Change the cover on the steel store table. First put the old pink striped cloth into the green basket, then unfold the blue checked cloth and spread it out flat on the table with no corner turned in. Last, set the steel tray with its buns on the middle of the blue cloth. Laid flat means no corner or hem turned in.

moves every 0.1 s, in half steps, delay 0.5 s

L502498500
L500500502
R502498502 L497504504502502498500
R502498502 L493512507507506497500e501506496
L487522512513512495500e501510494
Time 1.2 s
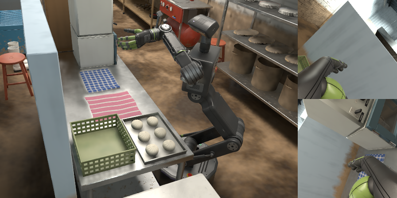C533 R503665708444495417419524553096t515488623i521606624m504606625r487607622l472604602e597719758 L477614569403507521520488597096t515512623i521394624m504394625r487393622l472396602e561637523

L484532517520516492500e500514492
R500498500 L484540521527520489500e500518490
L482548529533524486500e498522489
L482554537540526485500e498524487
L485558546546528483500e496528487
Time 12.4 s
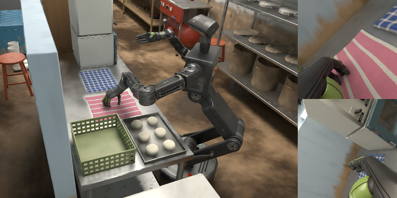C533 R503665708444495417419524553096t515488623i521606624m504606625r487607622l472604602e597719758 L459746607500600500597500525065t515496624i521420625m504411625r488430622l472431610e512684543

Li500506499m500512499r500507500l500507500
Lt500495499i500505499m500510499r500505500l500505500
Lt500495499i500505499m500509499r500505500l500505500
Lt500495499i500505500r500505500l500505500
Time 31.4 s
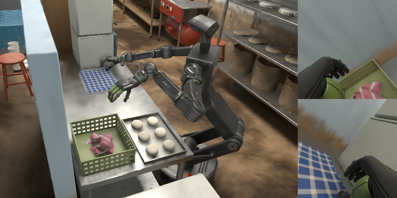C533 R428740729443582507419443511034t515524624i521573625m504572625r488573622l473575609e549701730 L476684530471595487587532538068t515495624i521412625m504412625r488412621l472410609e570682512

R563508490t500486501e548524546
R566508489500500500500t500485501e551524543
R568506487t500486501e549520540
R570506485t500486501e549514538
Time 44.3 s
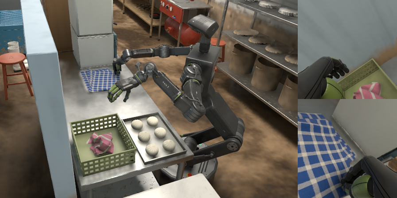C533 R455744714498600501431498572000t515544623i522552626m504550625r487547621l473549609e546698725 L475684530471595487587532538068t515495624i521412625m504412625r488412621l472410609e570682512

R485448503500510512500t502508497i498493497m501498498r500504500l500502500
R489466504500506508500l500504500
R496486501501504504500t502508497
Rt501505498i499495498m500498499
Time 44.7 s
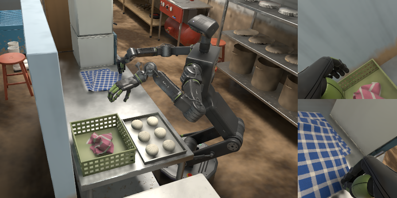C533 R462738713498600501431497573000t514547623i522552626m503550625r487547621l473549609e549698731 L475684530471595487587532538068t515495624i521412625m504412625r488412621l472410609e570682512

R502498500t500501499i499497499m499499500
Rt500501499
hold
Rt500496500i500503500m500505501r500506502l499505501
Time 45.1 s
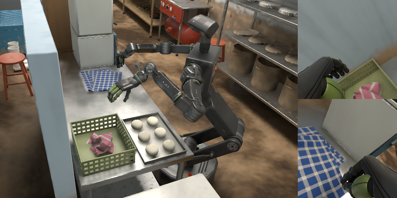C533 R458728713490599502436492577000t515545623i522552626m504550625r487549621l473551609e547693731 L475684530471595487587532538068t515495624i521412625m504412625r488412621l472410609e570682512

R500502500500502498500t500479502i501514502m499522503r500516502l497517503
R496506501501504496500t500466502i501536502m499533502r499534501l498529501
R492508500501506494500t500465500i500533500m501533499r500528500l499529499
R492510500501508494500i499520498m502519498r501518499l502521497
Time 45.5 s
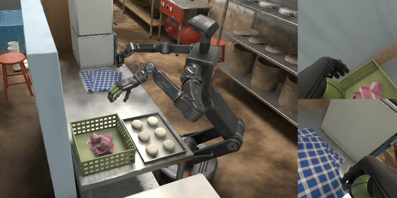C533 R458727713489599502437491577000t514544623i522552626m503550625r487551621l473553609e547693730 L475684530471595487587532538068t515495624i521412625m504412625r488412621l472410609e570682512

R492512500501510494500i499508497m501509498r501510498l502511497
R490514500502510492500t501497499i499503498l502505498
R490514500502510492500t501499500
R492514500502510492500r500502500
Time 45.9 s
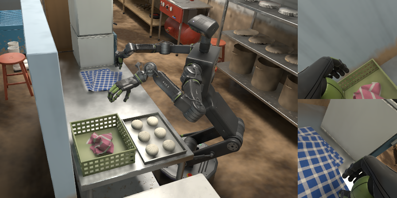C533 R457729713492600503439493579052t514514626i523582628m503580627r486580623l470580611e545692727 L475684530471595487587532538068t515495624i521412625m504412625r488412621l472410609e570682512

R492512500502510492500
R492512498502510492500e485478452
R494514499501508494500e483480454
R496512501501506496500e491492462
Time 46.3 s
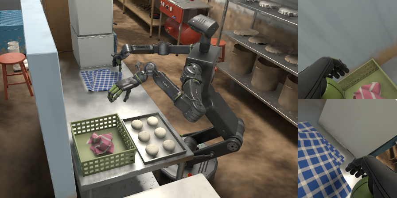C533 R455731713498600504444495583070t515504624i521589625m504589625r487589622l473589609e542691722 L475684530471595487587532538068t515495624i521412625m504412625r488412621l472410609e570682512

R500512502e494496478
R500514502e500498490
R502514502e499500494
R502514498
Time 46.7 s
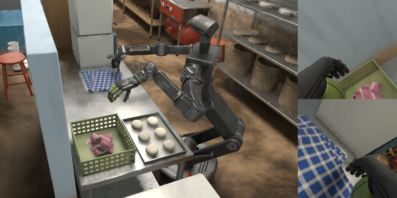C533 R453735713504600505450497587071t515503624i521589625m504589625r487590622l473589609e539689712 L475684530471595487587532538068t515495624i521412625m504412625r488412621l472410609e570682512

R502512500
R502512500
R504512501
R504510501
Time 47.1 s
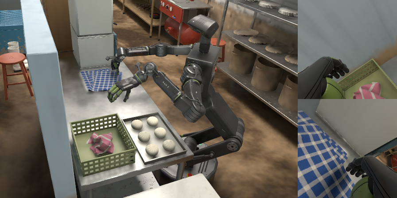C533 R452738713505600505452498588071t515503624i521590625m504589625r487590622l473589609e537687707 L475684530471595487587532538068t515495624i521412625m504412625r488412621l472410609e570682512

R502504502
R502500502
hold
hold
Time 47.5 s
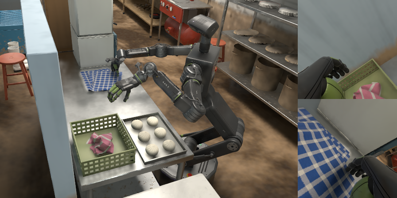C533 R452742713505600505452498588071t515503624i521590625m504589625r487590622l473589609e537689706 L475684530471595487587532538068t515495624i521412625m504412625r488412621l472410609e570682512

R504498501
R504502501
R504504501
R502504500
R502504500
R504506501t500501500
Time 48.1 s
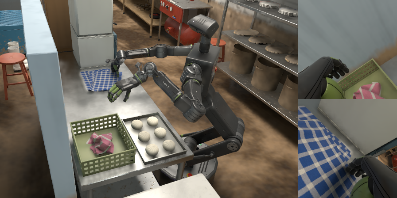C533 R452743713505600505452498588071t515503624i521590625m504589625r487590622l473589609e537689706 L475684530471595487587532538068t515495624i521412625m504412625r488412621l472410609e570682512

hold
hold
R502506502500500500500
R502506502498500500500
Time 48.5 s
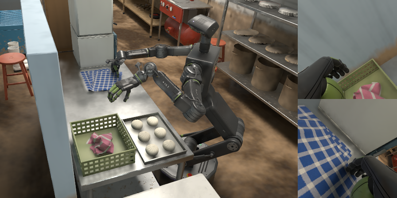C533 R452743713505600505452498588071t515503624i521589625m504589625r487590622l473589609e537690705 L475684530471595487587532538068t515495624i521412625m504412625r488412621l472410609e570682512

hold
R504506501498500498500t501501501i500500501
Rm501501500
hold
R504506503t501501500
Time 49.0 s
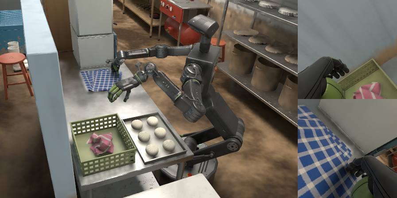C533 R452743713505600504452499588071t515503624i521589625m504589625r487590622l473589609e537690705 L476684530471595487587532538068t515495624i521412625m504412625r488412621l472410609e570682512

R504506503498500500500m500499500r500495500l500498500
Rt500505500i500498500m500498500
Rt500510500i500496500m500496500r500495500
Rt500508500l499502499
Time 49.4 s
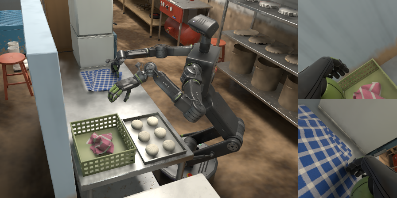C533 R452743713506600504452499588071t515504625i521590626m504590625r487590622l473589609e537689705 L476684530471595487587532538068t515495624i521412625m504412625r488412621l472410609e570682512

Rt500506500r500498500l499502499
R504506501500500500500t500503500m500498500r500497500l499501498
Rt500501500r500497500l499501498
Rl499500498
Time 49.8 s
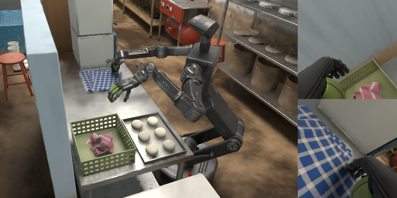C533 R452743713505600504452499588070t515505625i521589626m504589625r487587622l474585610e537690705 L476684530471595487587532538068t515495624i521412625m504412625r488412621l472410609e570682512

Rr500498500
Rt501500500
hold
Rt500499500i500498500
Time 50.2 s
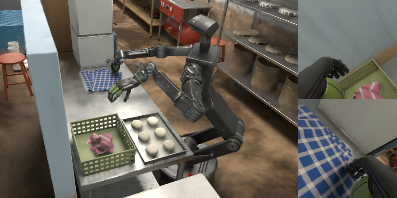C533 R452743713505600504452499588064t515508625i521589626m504586625r487584622l473583611e537690706 L476684530471595487587532538068t515495624i521412625m504412625r488412621l472410609e570682512

Rt500503500i500496500m500499500l500499500
Rt501511500i500492500m500497500
R504508501t501519498i500488499m500495499
Rt502524497i500485499m500494499r500499500
R504506503t502524496i500486499m500493499r500496500l500497500
Rt502519496i500486498m500491499r500493500l500493500
Rt500511497i499485498m500490499r500491500l500491500
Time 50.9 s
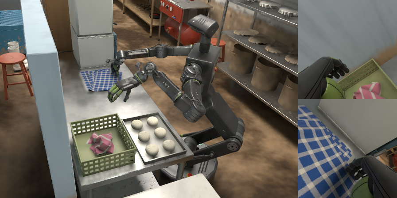C533 R452743713505600504452499588063t515508625i521588626m504585625r487581622l472583609e537690706 L475684530471595487587532538068t515495624i521412625m504412625r488412621l472410609e570682512

R505506497t500507498i499486498m500492499r500492500l500492500
Rt500506499i499488499m500493500r500493500l500493500
Rt500505499i500490498m500495500r500494500l500494500
Rt500505499i500490498m500495500r500495500l500495500
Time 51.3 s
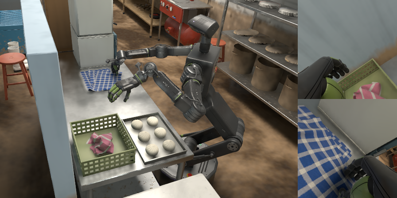C533 R452743714505600504452499588031t517531622i521578625m504577624r487578622l472581609e538690706 L475684530471595487587532538068t515495624i521412625m504412625r488412621l472410609e570682512

Rt500505499i500490498m500495500r500495500l500495500
Rt500504499m500496500r500496500l500496500
Rt500504499i500493499m500496500r500496500l500496500
Rt500504499i500493499m500496500r500496500l500496500
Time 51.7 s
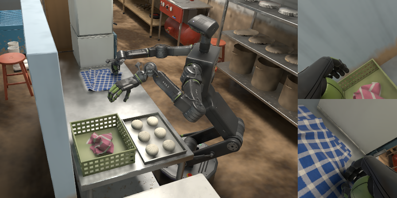C533 R452743714505600505452498588011t517541619i520567624m504567623r487569622l472570609e537690706 L475684530471595487587532538068t515495624i521412625m504412625r488412621l472410609e570682512

Rt500504499i500492498
Rt500505499i500491498m500497499r500497500l501497500
Rt500506498m500497499r500497500l501497500
Ri499491498m500496499r500497500
